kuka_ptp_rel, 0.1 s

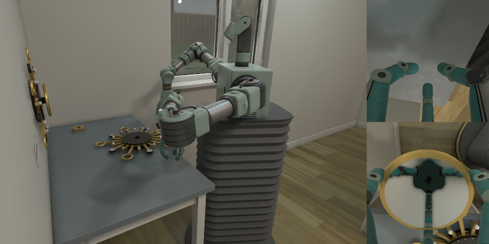R joints -33 115 9 119 -101 68 107, 365 -432 934, 0 0 -100, -1 100 0, 136, tips 0 -78 147, 64 38 148, -65 38 147. L joints 82 42 -90 136 -134 110 -50, 343 161 922, 0 0 -100, -32 -95 0, 35, tips 0 26 146, 22 -13 146, -22 -13 146. Torso joints 376. Base. Camera 357 1041 1404, -6 -93 -35, -100 6 1

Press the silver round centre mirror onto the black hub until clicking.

R: PTP_REL {A1 -0.09, A2 0.06, A3 0.08, A4 0.00, A5 0.02, A6 -0.01, A7 0.05}
R: GRIP(120.8)
L: PTP_REL {A1 -0.02, A2 0.05, A3 0.00, A4 -0.04, A5 0.01, A6 -0.04, A7 -0.07}
SET_base({forward 0.3, left 1.2, turn_left 0.51})
